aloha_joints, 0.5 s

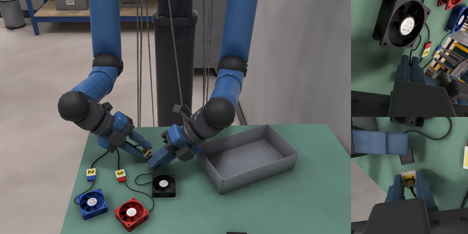R joints 3 6 100 48 -108 -9, 449 -76 41, -8 72 -69, 32 -64 -70, 23. L joints -14 8 96 43 -85 37, 499 -41 36, 11 -72 -69, 29 -64 71, 5. Torso joints 687. Camera 1093 20 631, -80 -1 -60, -2 100 1
[-0.238, 0.148, 1.670, 0.742, -1.475, 0.643, 0.05, 0.054, 0.096, 1.753, 0.846, -1.879, -0.161, 0.24, 0.687]

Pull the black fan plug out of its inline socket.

[-0.241, 0.155, 1.670, 0.722, -1.485, 0.643, 0.00, 0.046, 0.092, 1.771, 0.822, -1.882, -0.161, 0.00, 0.687]
